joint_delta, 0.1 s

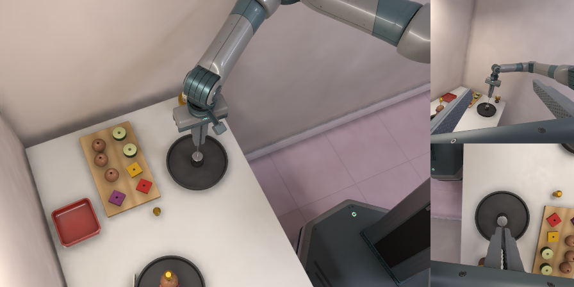R joints 68 71 -82 100 80 -78 127, 538 -502 154, 0 0 -100, 99 -14 0, 5. L joints 29 34 1 139 -74 68 9, 429 95 524, 12 -99 -7, -91 -14 38, 128. Torso joints 893. Camera 859 -3 1285, -28 -37 -89, -86 50 6

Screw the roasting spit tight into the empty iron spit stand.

R484499521500497493854495
